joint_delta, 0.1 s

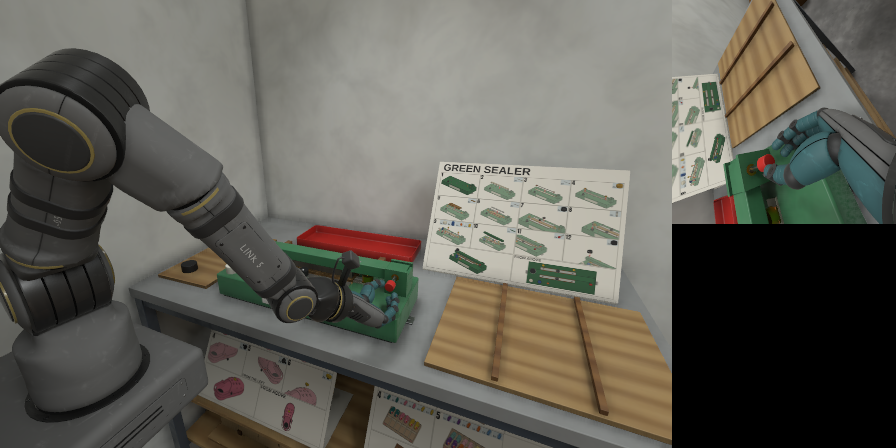R joints 101 35 46 132 -30 -29 122, 402 -329 99, 100 -3 -3, -4 -62 -78, 19, tips 13 24 105, 20 55 105, 6 56 105. Torso joints 557. Base. Camera -125 -499 437, 84 43 -34, 44 -90 -3

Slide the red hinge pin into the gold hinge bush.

R503501501500497500501499t500501500i500498500m500498500 B500500500
